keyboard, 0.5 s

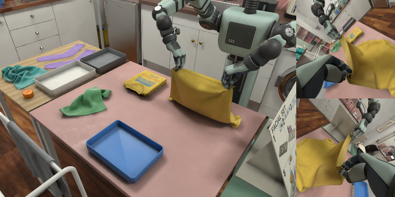R 139 501 933, 1 100 1, 58 0 -81, 0, tips 14 36 102, 19 49 105, 4 49 105, -10 43 103. L 334 500 776, 1 100 1, 92 0 -40, 0, tips 9 -45 99, 18 -41 104, 2 -50 107, -10 -41 102. Base. Camera 1534, 0 59 81, 100 0 0

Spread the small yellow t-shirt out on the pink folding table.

R> d24 w29 x1 L> d25 r1 w28 B 37 0 0.0
